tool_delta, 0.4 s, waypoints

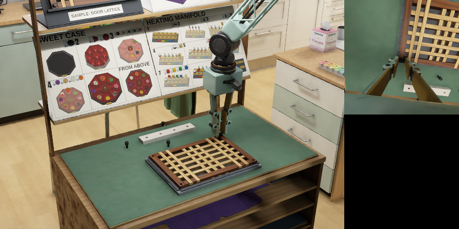R 173 881 1622, -1 100 1, -87 0 -49, 25. Base. Camera 950, 0 45 89, 100 0 0

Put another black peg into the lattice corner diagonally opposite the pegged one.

R369591470501447500500 B500500500
